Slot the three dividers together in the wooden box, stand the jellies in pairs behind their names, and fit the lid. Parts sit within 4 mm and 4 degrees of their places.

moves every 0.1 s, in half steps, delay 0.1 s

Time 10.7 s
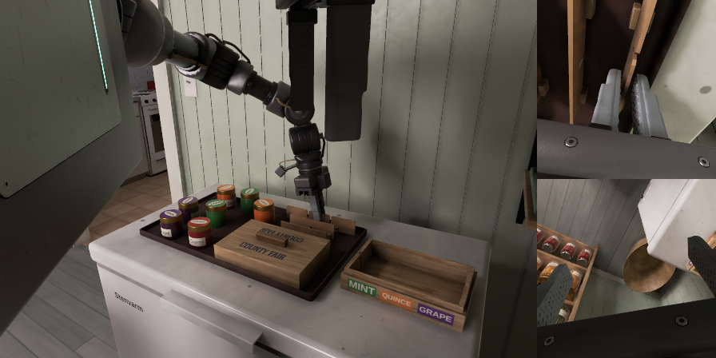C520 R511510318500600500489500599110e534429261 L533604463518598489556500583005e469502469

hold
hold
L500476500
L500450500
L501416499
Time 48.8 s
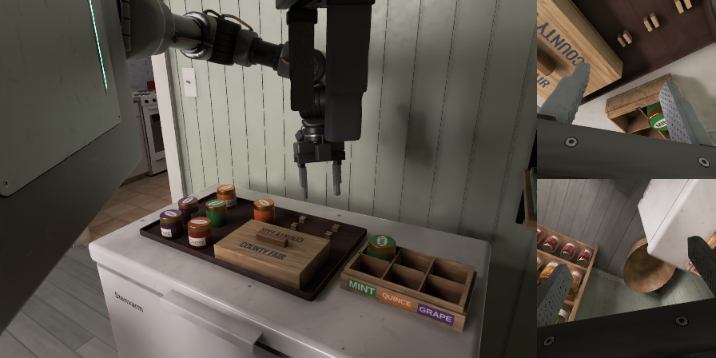C520 R511510318500600500489500599110e534429261 L528579444504598479599500516067e473490469

L411500589
L412500587
L414500586
L414500586
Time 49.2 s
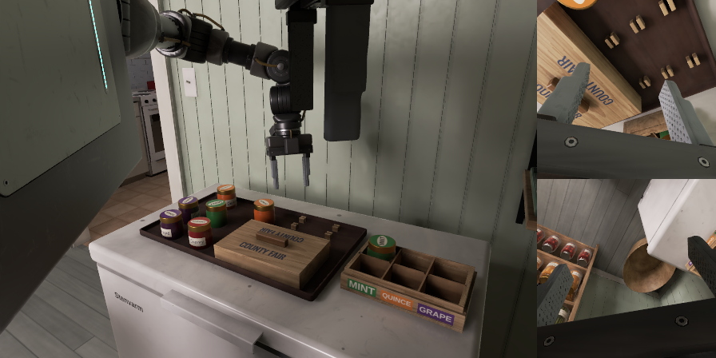C520 R511510318500600500489500599110e534429261 L512579461503598479599500516067e455488474

L412500587
L411500589
L411500589
L412500587
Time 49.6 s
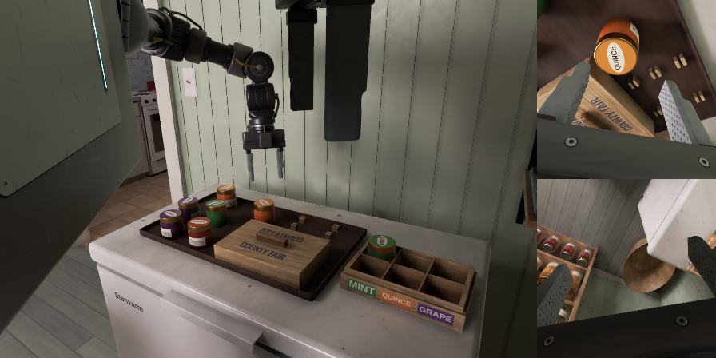C520 R511510318500600500489500599110e534429261 L496579477503598479599500516067e442486475

L414498586
L414498586
L414500586
L416504583
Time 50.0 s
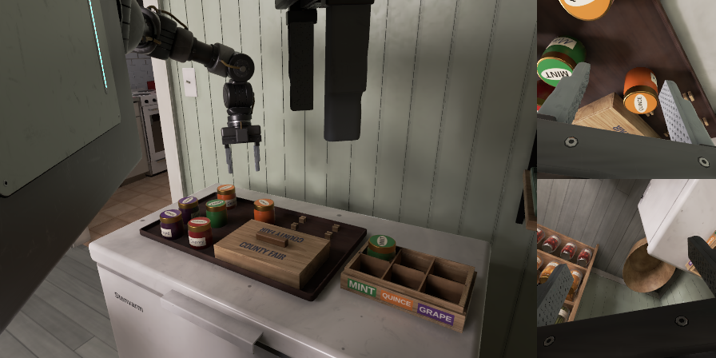C520 R511510318500600500489500599110e534429261 L479579494503598479599500516067e434485474

L425506575
L442508558
L462510539
L483508519
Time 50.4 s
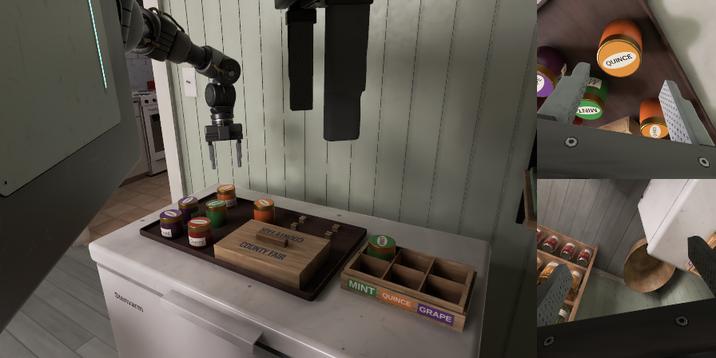C520 R511510318500600500489500599110e534429261 L466580507503598479599500516067e433485474

hold
hold
hold
L503506480
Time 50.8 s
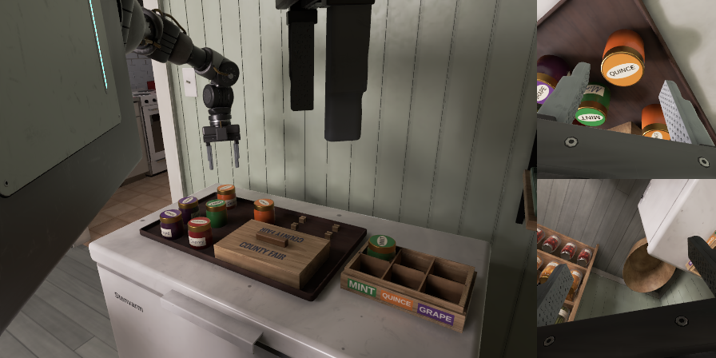C520 R511510318500600500489500599110e534429261 L465581508503598479599500516067e434486474

L505516462
L505538453
L505554459
L503560475
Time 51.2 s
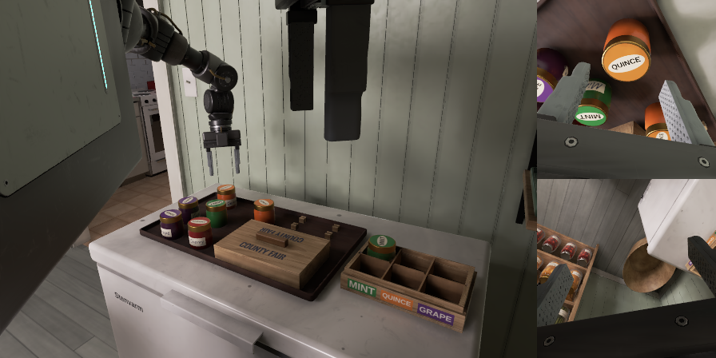C520 R511510318500600500489500599110e534429261 L466586502503598480599500516067e431485474

L502556490
L501546499
L500534500
L499520499
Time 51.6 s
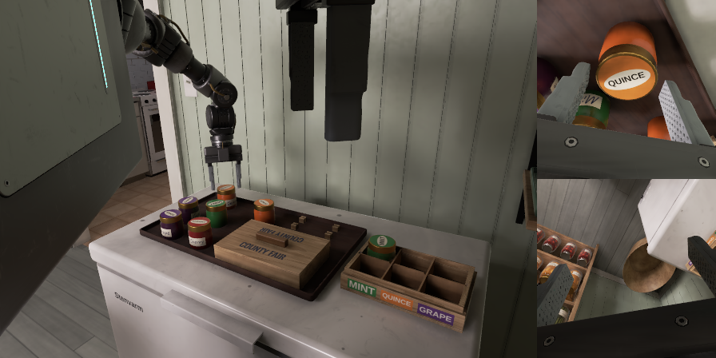C520 R511510318500600500489500599110e534429261 L466596500503598479599500516067e434487474

hold
hold
L500498500500500500460
L500498500500500500460
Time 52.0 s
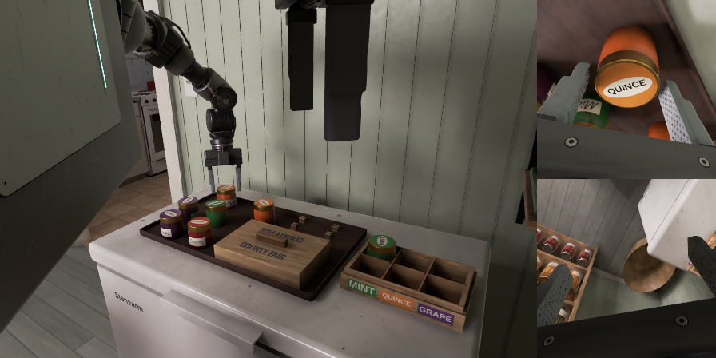C520 R511510318500600500489500599110e534429261 L466597500503598480599500516067e435488474

L500500500500500500460
L500500500500500500460
L500500500500500500490
L500500500500500500490
L500500500500500500490
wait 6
L500502500
hold
hold
hold
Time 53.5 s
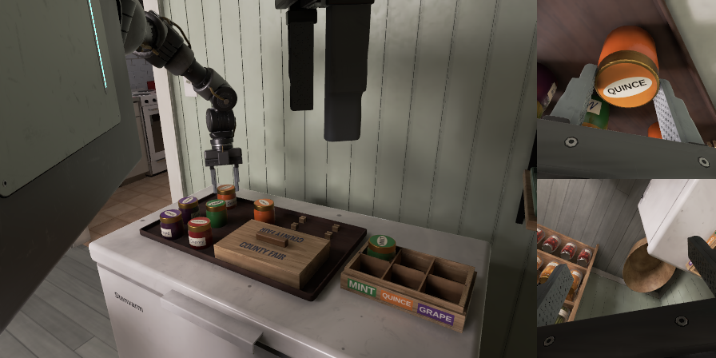C520 R511510318500600500489500599110e534429261 L466597500503598479599500516055e436488474

L501476501
L501448501
L503410497
L509390489
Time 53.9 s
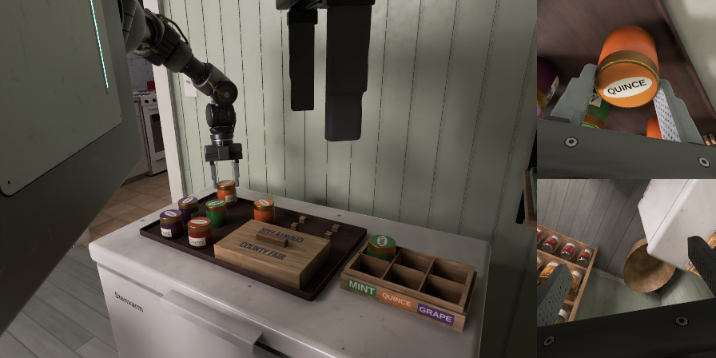C520 R511510318500600500489500599110e534429261 L466592500503598480599500516055e434487474

L530392468
L556414446
L581450428
L593478418
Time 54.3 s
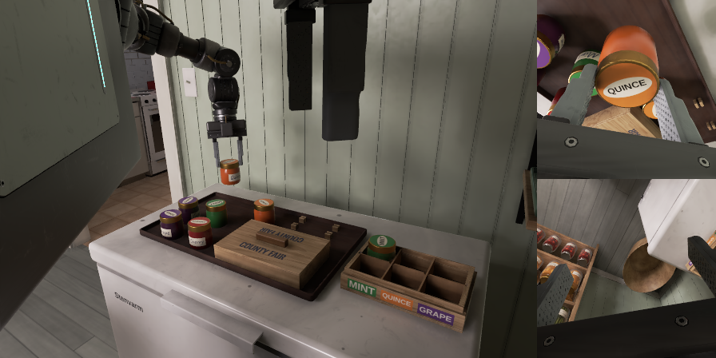C520 R511510318500600500489500599110e534429261 L473574494503598480599500516055e426482473

L598494414
L598498411
L596498410
L596498410
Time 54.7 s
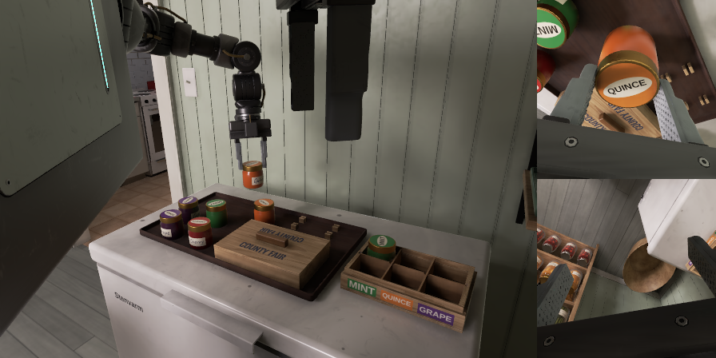C520 R511510318500600500489500599110e534429261 L491573478503598480599500516055e433483474

L596498413
L598498411
L598500411e589514495
L596498413e596508490
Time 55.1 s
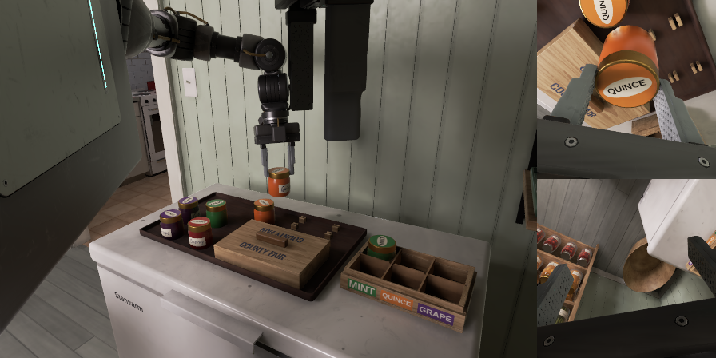C520 R511510318500600500489500599110e534429261 L509573462503598480599500516055e447487474

L598498414
L598498411
L596498410
L595498411e605504465
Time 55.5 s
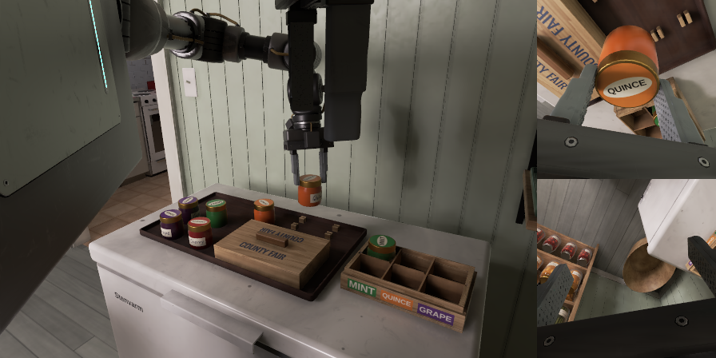C520 R511510318500600500489500599110e534429261 L527573445503598479599500516055e465489472

L596498413e610494458
L596498413e608484451
L596498413e607490444
L595498414e602496438
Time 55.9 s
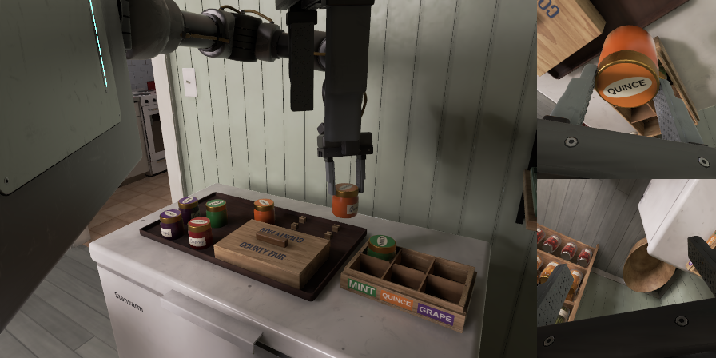C520 R511510318500600500489500599110e534429261 L545573429503598479599500516055e485489464

L595500414e602504430
L595502414e598506423
L589514417e591510418
L581526425
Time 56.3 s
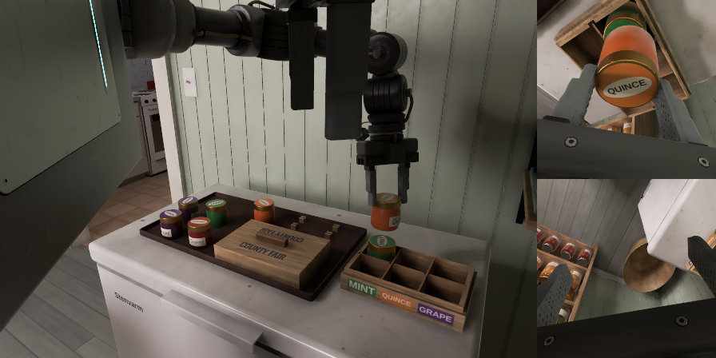C520 R511510318500600500489500599110e534429261 L563573413503598479599500516055e504489451

L558532447
L532530469
L512522489
hold
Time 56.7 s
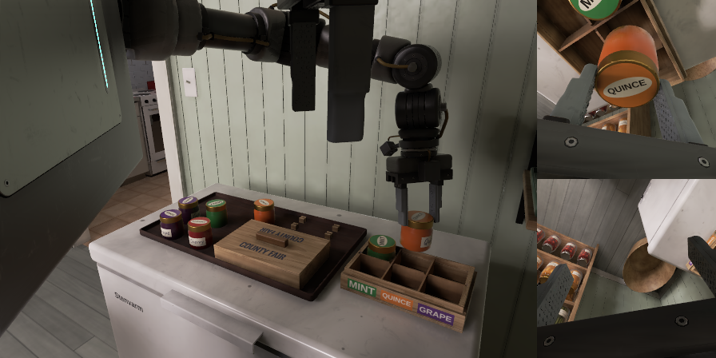C520 R511510318500600500489500599110e534429261 L573579403503598479599500516055e516492438

L499500501
hold
hold
hold
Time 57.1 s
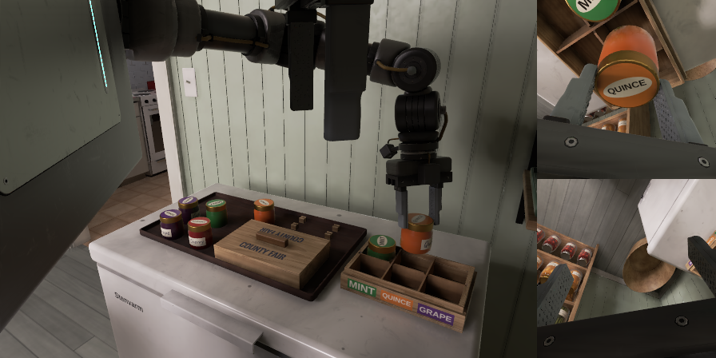C520 R511510318500600500489500599110e534429261 L573580404503598479599500516055e516493438

hold
L499496499
hold
hold
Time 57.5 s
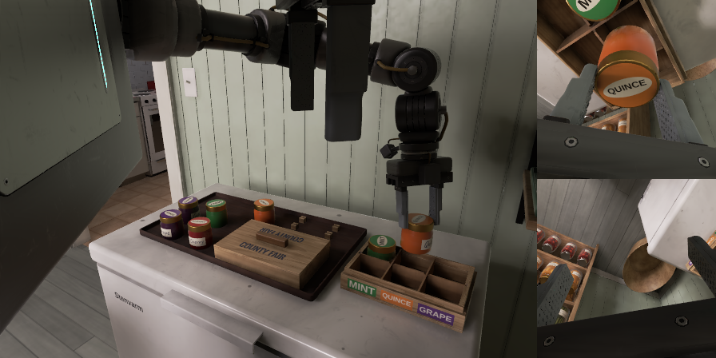C520 R511510318500600500489500599110e534429261 L573580403503598479599500516055e516493438

hold
L499520499
L499540496
L497554497
L500552500
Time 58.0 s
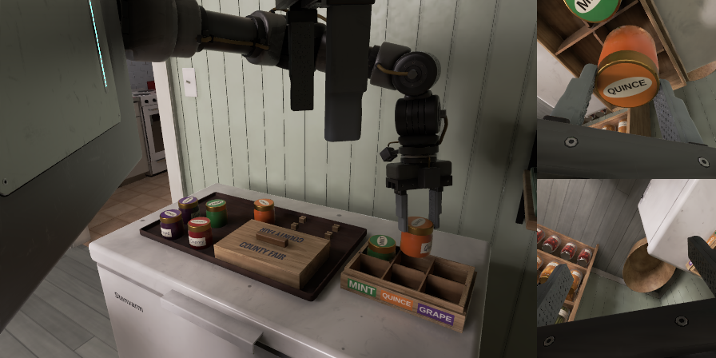C520 R511510318500600500489500599110e534429261 L573583403503598479599500516055e517495437

L500552500
L500550500
L499542499
L500530500
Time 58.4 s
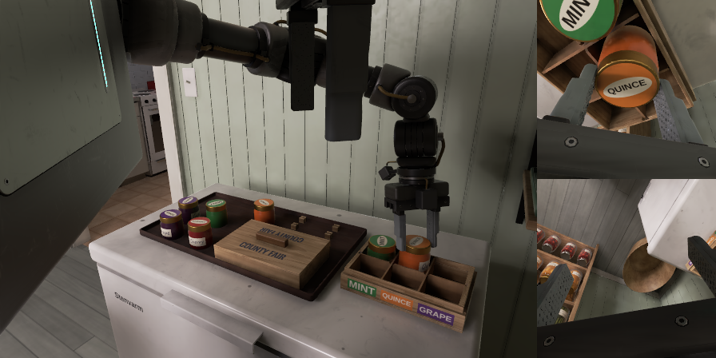C520 R511510318500600500489500599110e534429261 L573593403503598479599500516055e517501435

hold
L500504500
hold
hold
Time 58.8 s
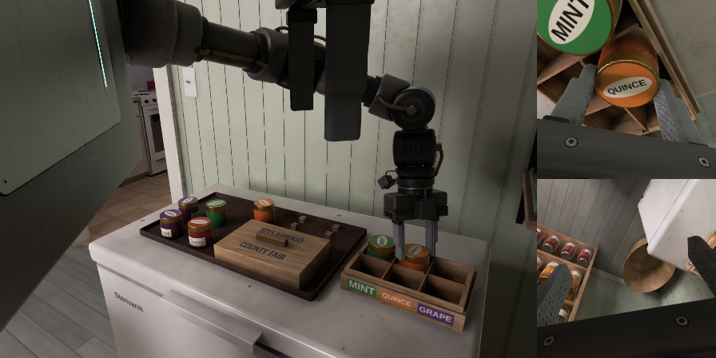C520 R511510318500600500489500599110e534429261 L573597403503598479599500516055e517503433

L500502500500500500512
hold
hold
hold
L499482499
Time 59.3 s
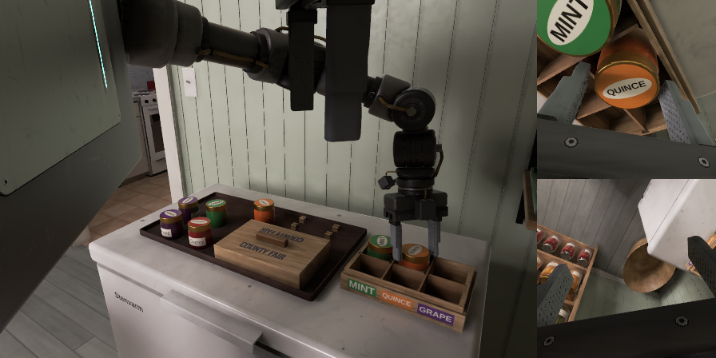C520 R511510318500600500489500599110e534429261 L573598403503598479599500516067e517504433

L499454499
L487424507
L467406521500500500503
L437418538e449448574
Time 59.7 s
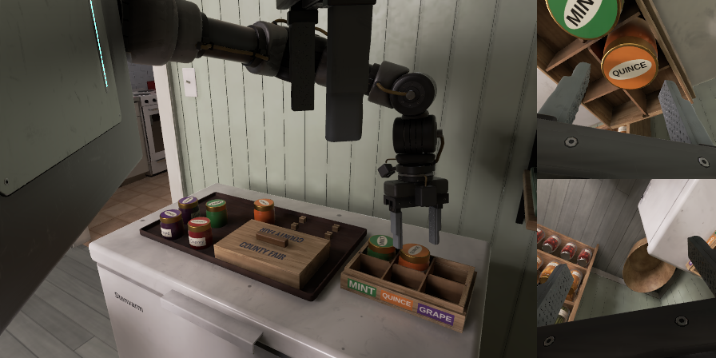C520 R511510318500600500489500599110e534429261 L572589403503598479599500516067e516500436

L413448554
L393478567
L390494570
L387500570
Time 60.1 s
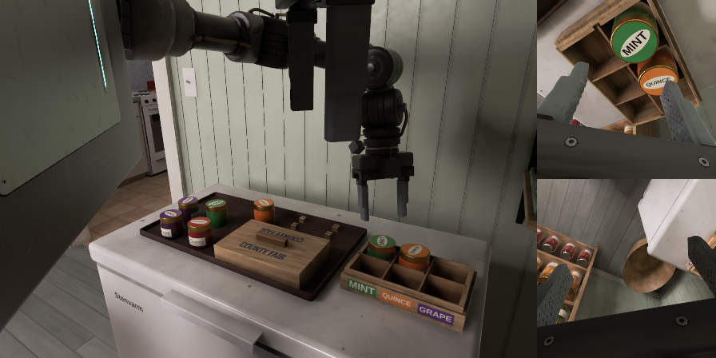C520 R511510318500600500489500599110e534429261 L556579414504598480599500516070e504493451

L387500567
L387500567
L388500569
L387500570
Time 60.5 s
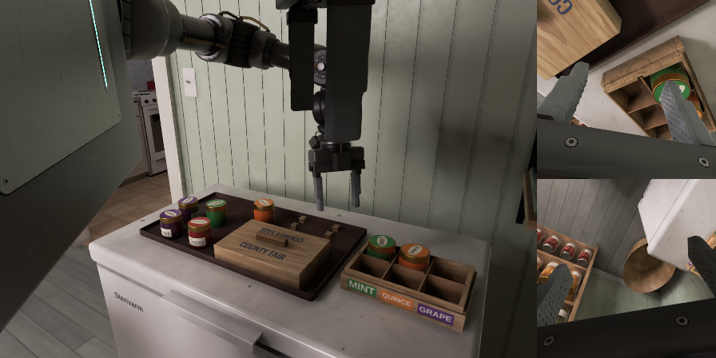C520 R511510318500600500489500599110e534429261 L535579427504598480599500516070e483492465

L387498570
L387500570
L388500569
L388500569
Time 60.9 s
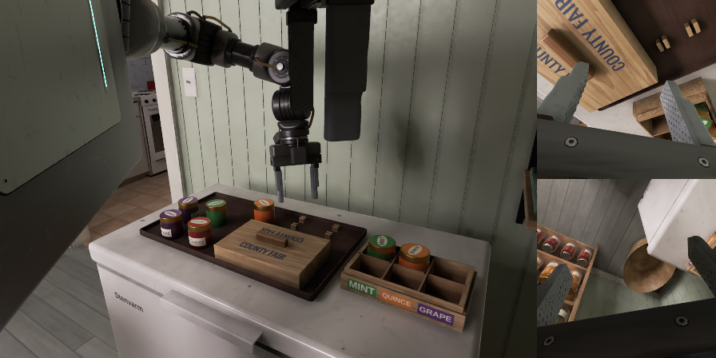C520 R511510318500600500489500599110e534429261 L514579440504598479599500516070e461490472

L388500569
L388500569
L387500570
Re500502500 L388498569e391482488
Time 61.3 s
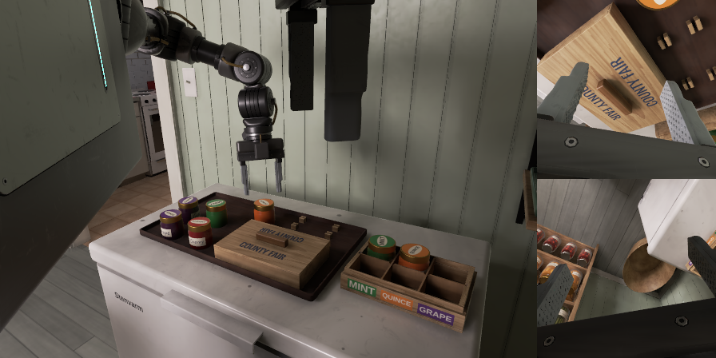C520 R511510318500600500489500599110e534429261 L493579453503598479599500516070e439486474

L388498569
L388500569
L387500570
L388500569
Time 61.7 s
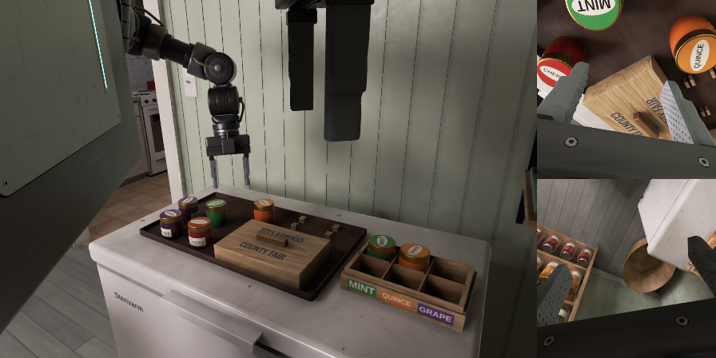C520 R511510318500600500489500599110e534430261 L472579466503598479599500516070e419482472

L388500569e427482476
L390502567
L394504566
L411508555
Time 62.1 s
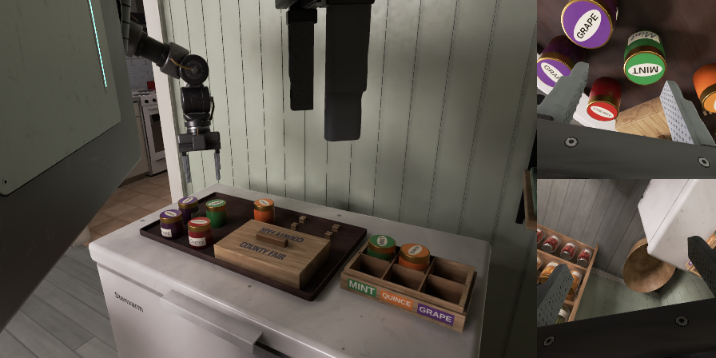C520 R511510318500600500489500599110e535430261 L452580479503598479599500516070e406478467

L437510538
L463508522
L484504510
hold
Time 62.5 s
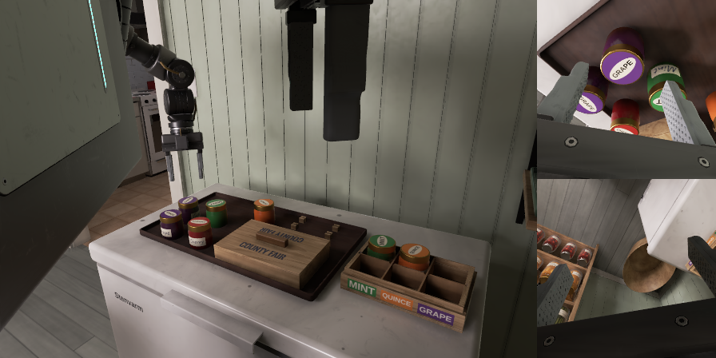C520 R511510318500600500489500599110e535430261 L440581486503598479599500516070e402476465

L500500500
hold
L501502499
L505506482
L506516463
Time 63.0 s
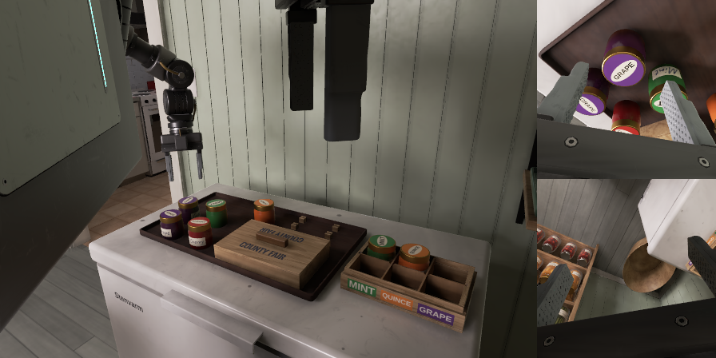C520 R511510318500600500489500599110e535430261 L440581486503598479599500516070e402476465

L507536455e492518497
L506554461
L505562476
L502556490
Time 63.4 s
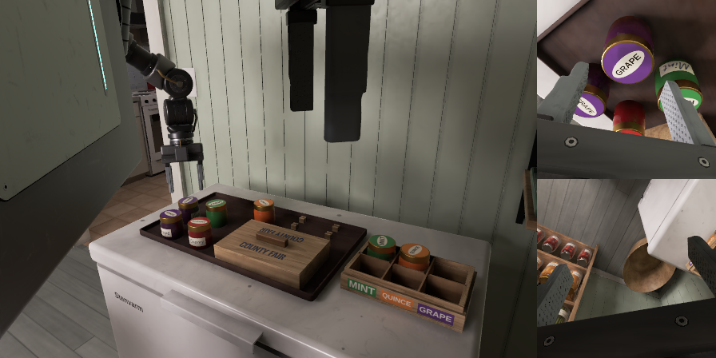C520 R511510318500600500489500599110e534430261 L441589478503598479599500516070e401479465

L500546500
L500534500
L500518500
L499508499
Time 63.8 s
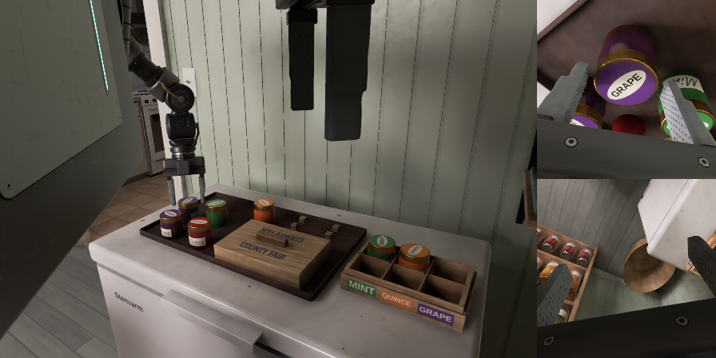C520 R511510318500600500489500599110e534430261 L442597478503598479599500516070e406482467

hold
L499500499500500500460
L500498500500500500460
L500498500500500500460
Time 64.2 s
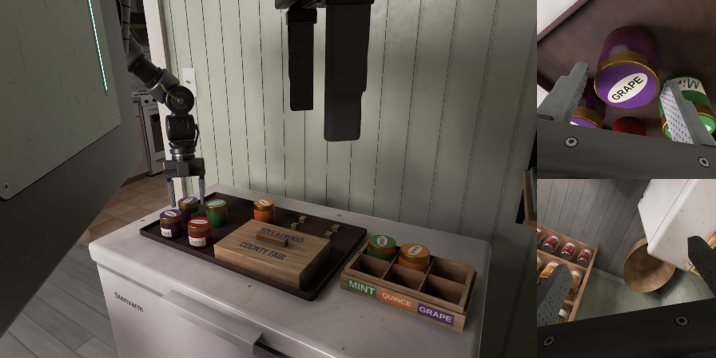C520 R511510318500600500489500599110e534430261 L441598478503598479599500516064e406482468

L500498500500500500460
L500498500500500500490
L500498500500500500490
L500498500500500500490
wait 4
L500474497
L500446497
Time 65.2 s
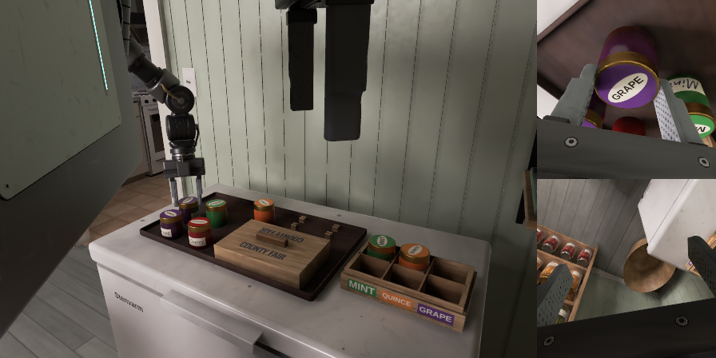C520 R511510318500600500489500599110e534430261 L442598478503598479599500516054e406482468

L503410497e452468479
L510390493
L537394478
L564416460
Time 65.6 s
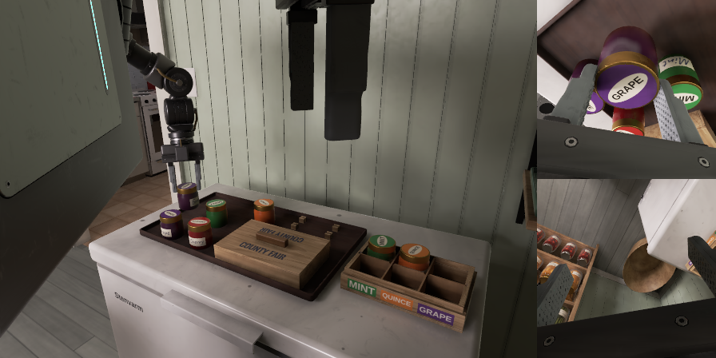C520 R511510318500600500489500599110e534430261 L442584478503598480599500516054e399477464

L593450447
L606478440
L614496434e570526532
L614500434e579534533
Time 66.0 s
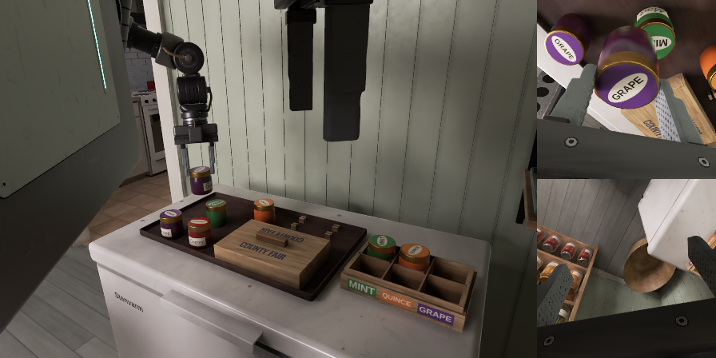C520 R511510318500600500489500599110e534430261 L457572469503598480599500516054e403476466

L613498433
L612498434
L612498434
L614498434
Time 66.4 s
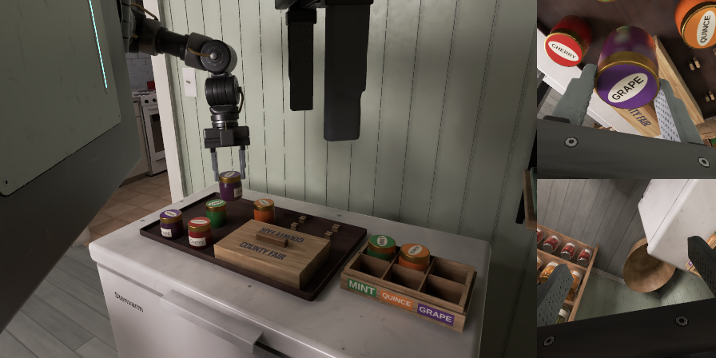C520 R511510318500600500489500599110e534430261 L478573457503598479599500516055e419481472

L612498434
L613498436
L610498436
L613498433
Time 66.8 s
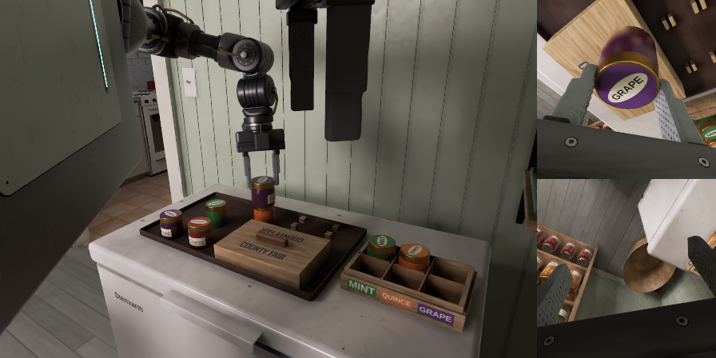C520 R511510318500600500489500599110e534430261 L499573445503598479599500516055e441485475

L612498434
L612498434e628512474
L613498436
L613498436
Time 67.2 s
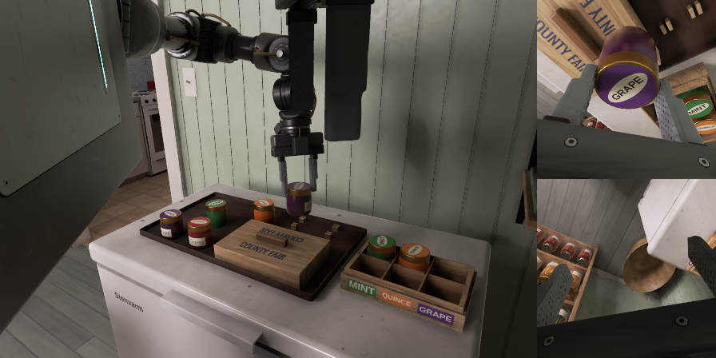C520 R511510318500600500489500599110e534430261 L520573432503598479599501516055e465489472

L612498434
L610498433e618494444
L612498434e614486437
L612498437
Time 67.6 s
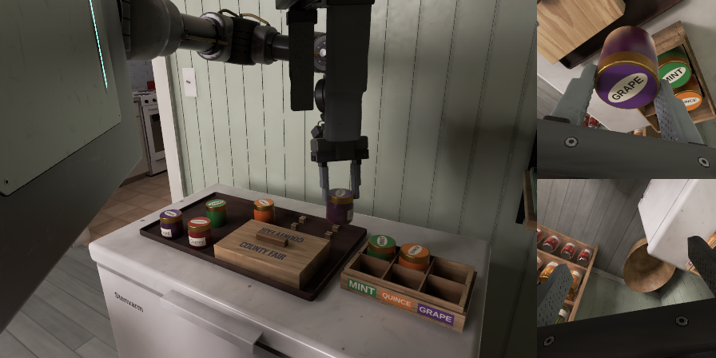C520 R511510318500600500489500599110e534430261 L541573420503598479599501516055e487491463

L613496436
L612498434
L612500434
L610506436
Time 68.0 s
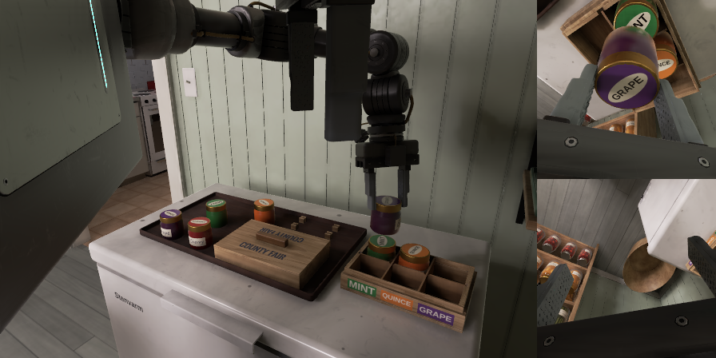C520 R511510318500600500489500599110e534429261 L562573408503598479599501516055e507489449

L604514438
L594524445
L567532460501500499500
L537532478
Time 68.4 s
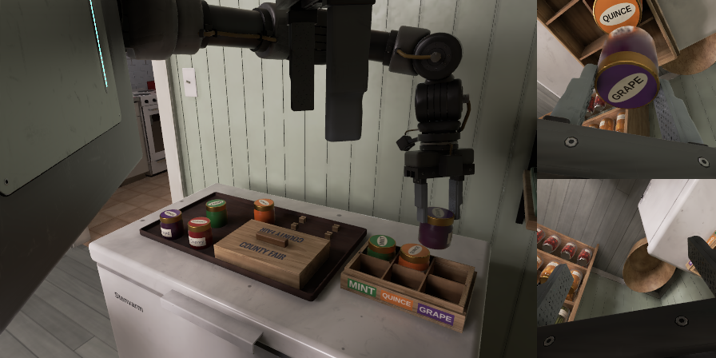C520 R511510318500600500489500599110e534429261 L581575397503598479599501516055e523491428

L511522495
hold
L500500503
hold
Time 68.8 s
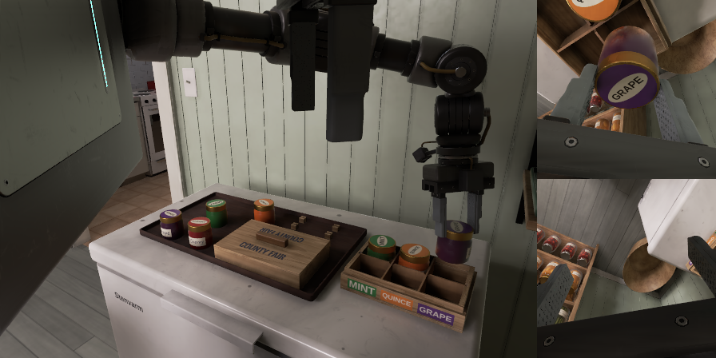C520 R511510318500600500489500599110e534429261 L586580394503598479599500516055e527494421

hold
hold
L500520497
L499540496
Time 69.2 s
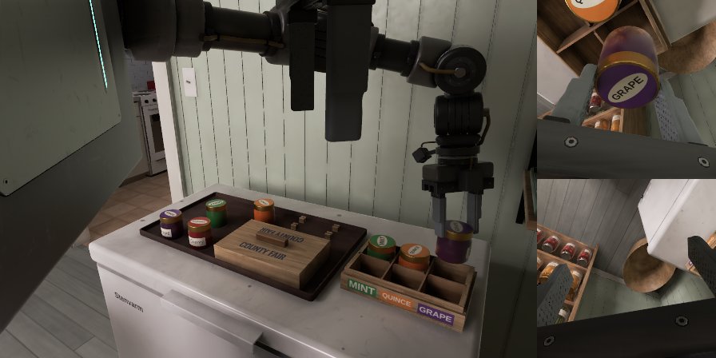C520 R511510318500600500489500599110e535429261 L586580394503598479599500516055e527494420

L497554497
L500552500
L500552500
L499552499
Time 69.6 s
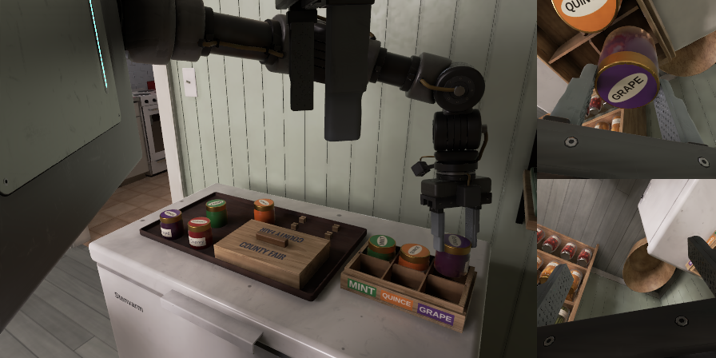C520 R511510318500600500489500599110e535429261 L586588393503598479599500516055e528499418

L499542499
L499532501
L500516500
hold
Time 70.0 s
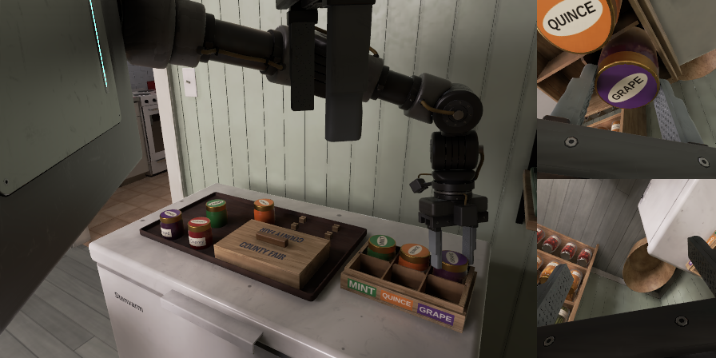C520 R511510318500600500489500599110e534429261 L586597393503598479599500516055e528504414

hold
hold
L500502500500500500513
hold
hold
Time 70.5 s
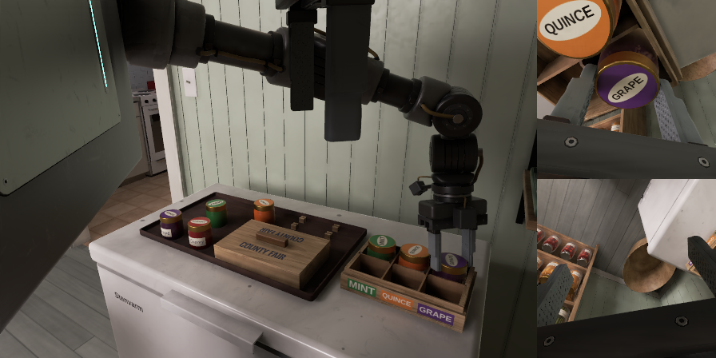C520 R511510318500600500489500599110e535430261 L586598393503598479599500516054e528505414

hold
hold
L500498500
L500484500
L500456500
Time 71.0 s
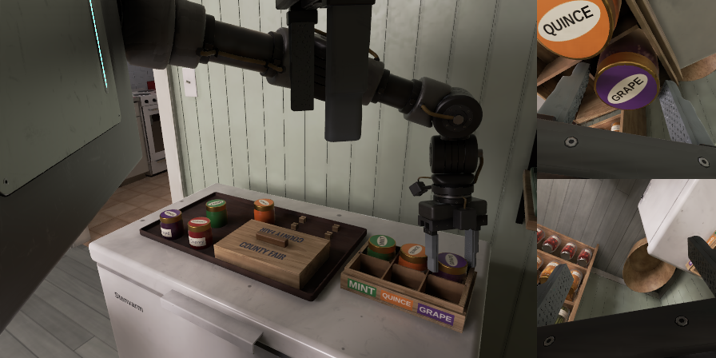C520 R511510318500600500489500599110e535430261 L586598393503598479599500516067e528505413

L491428508
L476408521e479436573
L453414543
L430442562
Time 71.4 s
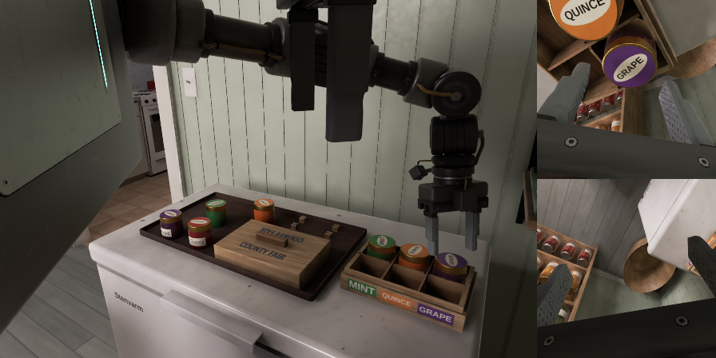C520 R511510318500600500489500599110e535430261 L585587395504598480599500516067e526498421

L412474579
L406492585
L405498586
L404500584
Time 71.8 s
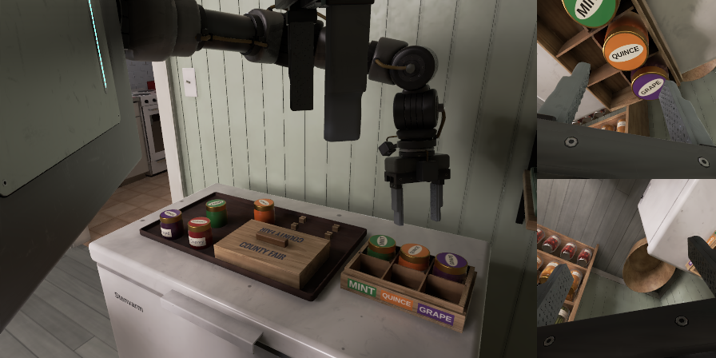C520 R511510318500600500489500599110e534430261 L571579408504598480599499516067e514493441

L407500582
L405500583
L406500585
L406500585
